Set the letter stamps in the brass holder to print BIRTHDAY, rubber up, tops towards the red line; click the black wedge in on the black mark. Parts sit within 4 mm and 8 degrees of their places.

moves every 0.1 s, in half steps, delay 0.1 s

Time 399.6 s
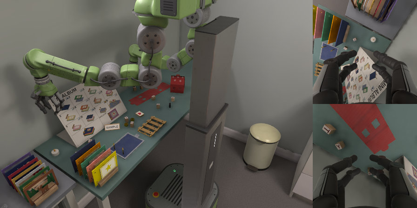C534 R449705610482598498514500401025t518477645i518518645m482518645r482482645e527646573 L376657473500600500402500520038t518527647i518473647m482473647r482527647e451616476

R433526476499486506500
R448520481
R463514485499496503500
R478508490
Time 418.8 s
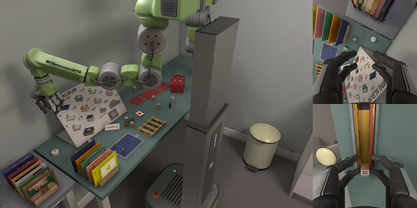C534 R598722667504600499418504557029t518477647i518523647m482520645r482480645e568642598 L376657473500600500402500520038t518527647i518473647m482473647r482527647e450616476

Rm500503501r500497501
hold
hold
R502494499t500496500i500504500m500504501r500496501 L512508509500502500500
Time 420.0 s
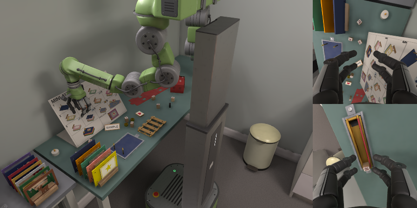C534 R592711662503600499445503583039t518472647i518527647m482527646r482473647e564641590 L404679498499600500415500553038t518527647i518473647m482473647r482527647e478634482

R464490468502578503500 L583566573501538497500
R468492471501578502500 L583566573502538499500
R467494469501576502500 L584568575502536499500
R466494467502574503500 L584568575502534499500
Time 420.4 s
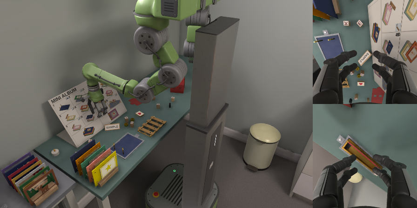C534 R584709656501600499499501600039t518472647i518527647m482527646r482473647e561641583 L422694515500600499433501574038t518527647i518473647m482473647r482527647e490640481

R464494468502570503500 L583566573503532501500
R468494471501556502500 L581566570503528501500e525514487
R473496475500540500500 L576562568502524499500
R482498483500522500500 L561548556502516499500
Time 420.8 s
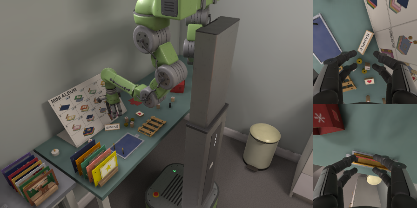C534 R577708650500600500540500591039t518472647i518527647m482527646r482473647e557639576 L440708530500600499451501587038t518527647i518473647m482473647r482527647e496644478

R488498489 L544536541503508498500
L526520524
L513510513
L505504504
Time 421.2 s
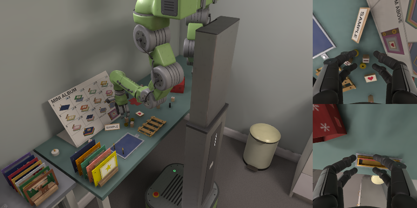C534 R575708649500600500543500590039t518472647i518527647m482527646r482473647e557639574 L447714537500600500454501589038t518527647i518473647m482473647r482527647e496646478

hold
hold
hold
hold
hold
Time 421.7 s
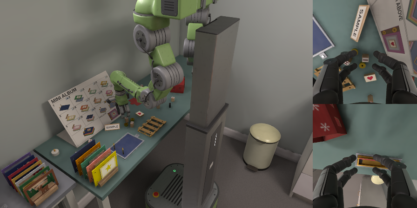C534 R575708649500600500543500590039t518472647i518527647m482527646r482473647e557639574 L447714537500600500454500589038t518527647i518473647m482473647r482527647e496646478

hold
hold
L498500497
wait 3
L502506499t500495500i500505500m500505500r500495500
L500516500501502502500t500495499i500506499m500506499r500494499
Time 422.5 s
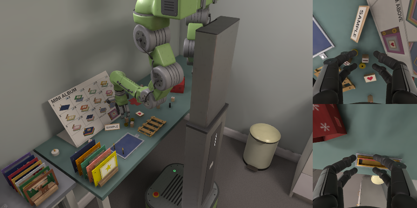C534 R575708649500600500543500590039t518472647i518527647m482527646r482473647e557639574 L446714537500600500454500589037t518526647i518474647m482474647r482526647e496646478

L500526500t500498500i500502500m500502500r500498500
L500532500t500497499i500504499m500504499r500496499
L500530500t500492498i500510497m500510497r500490497
L501524497t500498499i500503499m500503499r500497499
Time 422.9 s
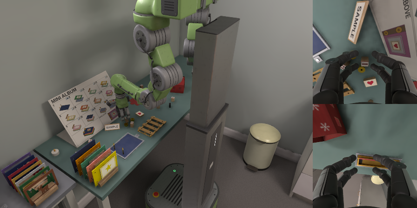C534 R575708649500600500543500590039t518472647i518527647m482527646r482473647e557639574 L446721538500600500455500589024t518520646i518480646m482480646r482520646e495647479

L501516497t500502501i500498501m500498501r500502501
L501510497m500495502r500505502
Lt500502501
hold
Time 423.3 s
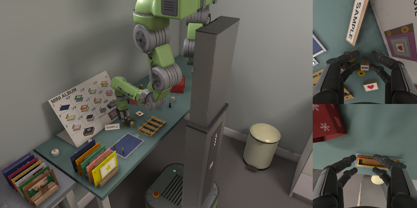C534 R575708649500600500543500590039t518472647i518527647m482527646r482473647e557639574 L446723537500600500455500589027t518522647i518479646m482478647r482522647e495648479

Lt500497500i500502500m500502500r500498500
Lt500495500i500505500m500505500r500495500
Lt500498500i500502500m500502500r500498500
Lt500496498i500506498m500506498r500494498
Lt500498500i500502500m500502500r500498500
Lt500496499i500506498m500506498r500494498
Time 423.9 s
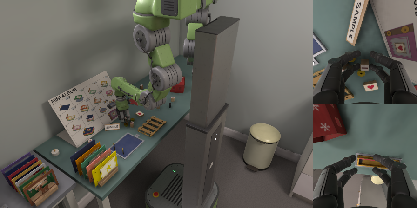C534 R575708649500600500543500590039t518472647i518527647m482527646r482473647e557639574 L446723537500600500455500589017t518517646i518484645m482482646r482518646e495648479

Lt500492497i500511496m500513495r500487495
Lt500488495i500517493m500520492r500480492
Lt500491497i500513495m500518493r500482493
Lt500508503i500490504m500500501r500500501
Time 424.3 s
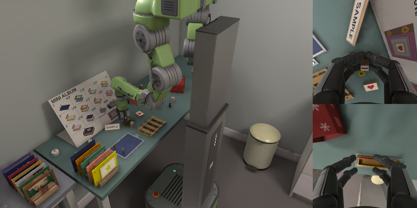C534 R575708649500600500543500590039t518472647i518527647m482527646r482473647e557639574 L446723537500600500455500589000t518508643i518495642m482484646r482517646e495648479

Lt500509504i500488505m500499501
Lm500500501r500500501
hold
L499498498
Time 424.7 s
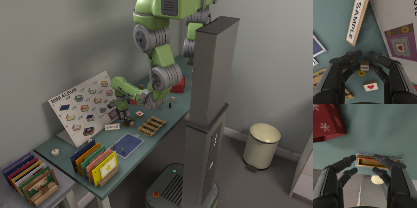C534 R575708649500600500543500590039t518472647i518527647m482527646r482473647e557639574 L446723537500600500455500589016t518517647i518484646m482482647r482518647e495648479

L499494498r500498500
L501488497m500502500
L502476499
L502464499r500497499
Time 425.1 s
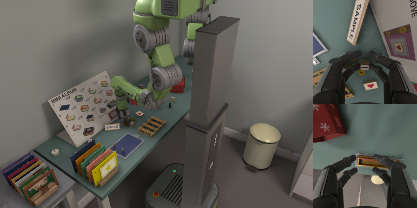C534 R575708649500600500543500590039t518472647i518527647m482527646r482473647e557639574 L446720537500600500455500589017t518517647i518484646m482482648r482518647e496647479

L503452505500496500500m500503499
L505444516500488500500
L514436541500474500500
L523432563500462500500m500503498r500497499
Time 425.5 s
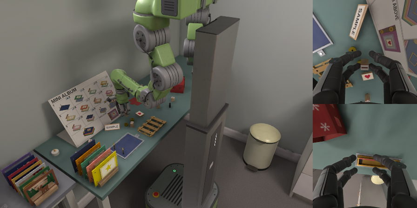C534 R575708649500600500543500590039t518472647i518527647m482527646r482473647e557639574 L448709542499600501446499584017t518517647i518484646m482482647r482518647e495645480

L528436579499454498500
L531442587499448498500m500503498
L529446588499444498500r500497498
L529446588500442500500m500504499
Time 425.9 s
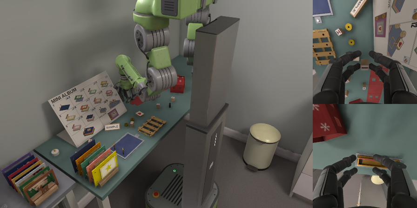C534 R575708649500600500543500590039t518472647i518527647m482527646r482473647e557639574 L454696560499600499419500558017t518517647i518484646m482482646r482518647e489642492

L531446587502444499500r500496498
L532446586502446499500
L529446585502450499500r500496499
L527446582502456499500
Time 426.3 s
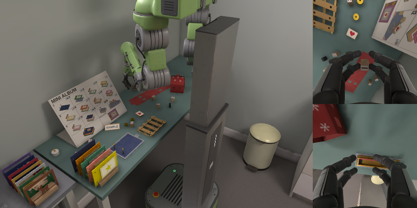C534 R575708649500600500543500590039t518472647i518527647m482527646r482473647e557639574 L460684580500600499402500521017t518517647i518484646m482482646r482517646e486637509

L525456567502470499500
L519466549501484502500m500505499
L510480527500494500500
L505488511502498499500
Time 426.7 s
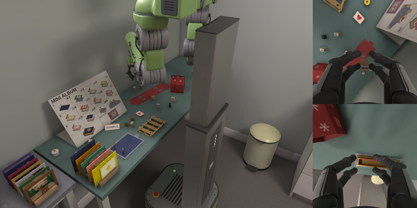C534 R575708649500600500543500590039t518472647i518527647m482527646r482473647e557639574 L464677592499600499400500506017t518517647i518484646m482483647r482518646e485632520

L501496502r500495499
L501498497
hold
Lm500505499r500495499
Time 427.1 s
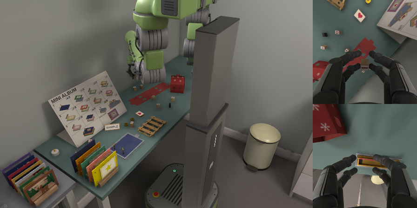C534 R575708649500600500543500590039t518472647i518527647m482527646r482473647e557639574 L465677592500600500400500506017t518517647i518484646m482483647r482517647e485632520

hold
B500499499
B500498498
Lr500494499 B499496496
B499494495
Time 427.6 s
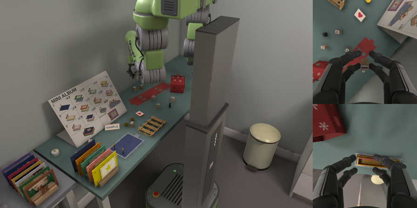C534 R577708649500600500544500590039t518472647i518527647m482527646r482473647e558639574 L466677593500600500400500506017t518517647i518484646m482483647r482517647e485632521

B499493494
Lr500494498 B499492492
B498491491
B498490491
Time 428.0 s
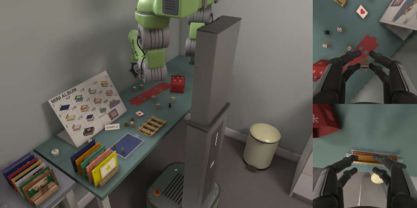C534 R583708651500600500546500589039t518472647i518527647m482527646r482473647e562639577 L470677598500600500400500509017t518517647i518484646m482483647r482517647e488632525

Lm500506498 B498490491
Lr500494497 B498490490
B498490490
B498491491
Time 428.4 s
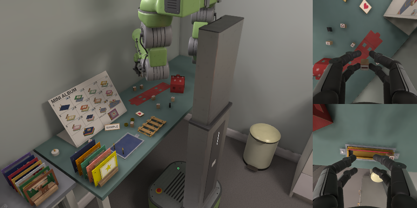C534 R590708653500600500548500588039t518472647i518527647m482527646r482473647e567639579 L476677603500600500401500511017t518517647i518484646m482483647r482517647e492632529

B498491492
Lm500506497 B499492492
B499493493
B499495495
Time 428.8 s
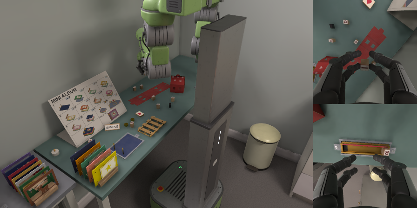C534 R596708654500600500550500586039t518472647i518527647m482527646r482473647e571639581 L481677607500600500401500514017t518517647i518484646m482483646r482517646e495632533

B499496497
B500498498
Lm500507498
B500499499
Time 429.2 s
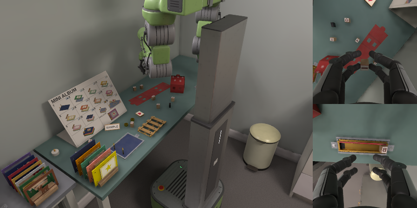C534 R598708654500600500551500586039t518472647i518527647m482527646r482473647e572639581 L482677608500600500401500515017t518517647i518484646m482483646r482517646e496632534

B499497497
B499496496
B499494495
B499493493
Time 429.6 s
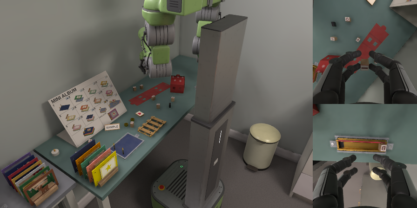C534 R600708655500600500552500585039t518472647i518527647m482527646r482473647e575639582 L484677609500600500401500516017t518517647i518484646m482483646r482517646e497632536

B498492492
Lm500507499r500494499 B498491491
B498490491
B498490491
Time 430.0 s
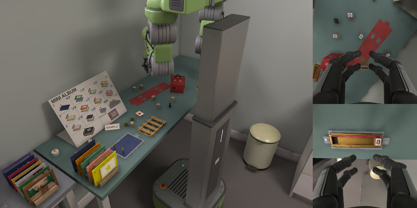C534 R607708656500600500554500584039t518472647i518527647m482527646r482473647e579639584 L490677614500600500402500518017t518517647i518484646m482483647r482517647e501632539

Lm500507498 B498490491
B499490490
B499491491
B498491492
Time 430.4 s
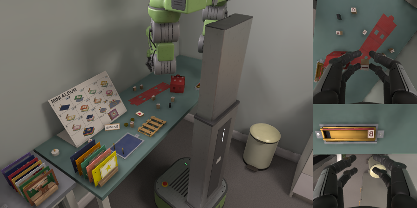C534 R614708657500600500557500582039t518472647i518527647m482527646r482473647e584639586 L496677618500600500402500521017t518517647i518484646m482483647r482517647e505632544

Lr500493497 B498492492
Lm500507497 B499493493
B499495495
B499496497
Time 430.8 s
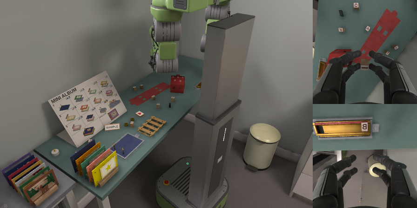C534 R620708658500600500558500581039t518472647i518527647m482527646r482473647e588639587 L501677621500600500403500523017t518517647i518484646m482483647r482517647e508632546

hold
B500499499
B500499498
B500497497
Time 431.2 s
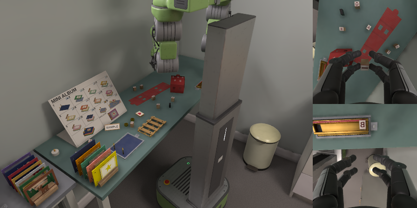C534 R621708658500600500559500581039t518472647i518527647m482527646r482473647e589639587 L502677622500600500403500523017t518517647i518484646m482483647r482517647e509632547

Lr500493498 B499496496
B499494495
B499493493
B498492492
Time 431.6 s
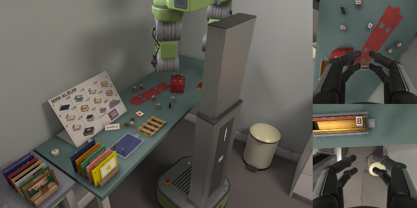C534 R625708658500600500560500580039t518472647i518527647m482527646r482473647e592639589 L505677624500600500403500525017t518517647i518484646m482483647r482517647e511632549

Lr500492498 B498491491
B498490491
B498490491
B498490490
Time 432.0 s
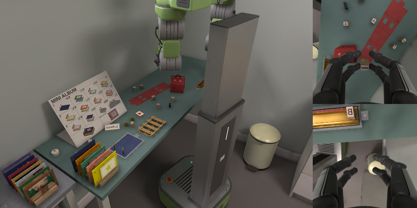C534 R632708659500600500562500578039t518472647i518527647m482527646r482473647e597639590 L511677628500600500404500527017t518517647i518484646m482483647r482517647e515632553

Lr500492497 B499490490
B499490491
B498491492
B498493493
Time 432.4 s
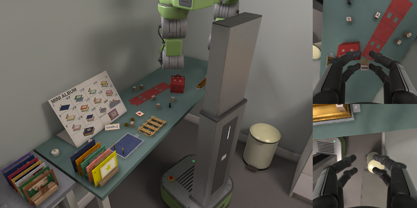C534 R639708659500600500564500577039t518472647i518527647m482527646r482473647e603639591 L518677632500600500405500530017t518517647i518484646m482483647r482517647e519632557

B499494494
B499495495
B499496497
B500498498
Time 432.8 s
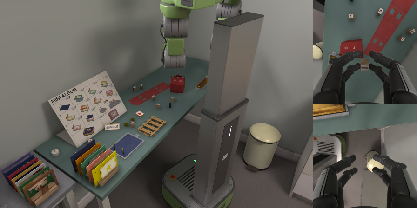C534 R643708659500600500565500576039t518472647i518527647m482527646r482473647e606639592 L521677633500600500405500532017t518517647i518484646m482483647r482517647e522632558

hold
B500499498
B499497497
B499495496
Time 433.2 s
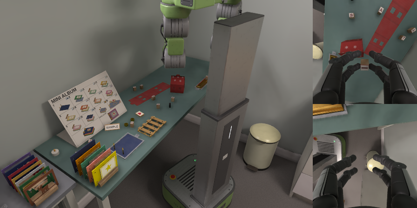C534 R644708659500600500566500575039t518472647i518527647m482527646r482473647e607639592 L522677634500600500405500532017t518517647i518484646m482483647r482517647e523632559

B499494495
B499493493
B498491491
B498490491
